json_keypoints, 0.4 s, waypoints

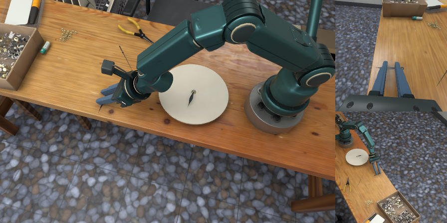R 467 93 735, 71 -4 -70, -5 -100 0, 20. Camera 229 371 1293, 8 -45 -89, -97 -25 4
{"arm": {"points": [381.4, 97.8, 818.5, 468.1, 113.4, 734.5, 466.1, 73.5, 734.5]}}

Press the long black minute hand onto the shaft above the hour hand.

{"arm": {"points": [365.0, 106.0, 816.3, 450.8, 121.9, 731.5, 448.9, 81.9, 731.6]}}
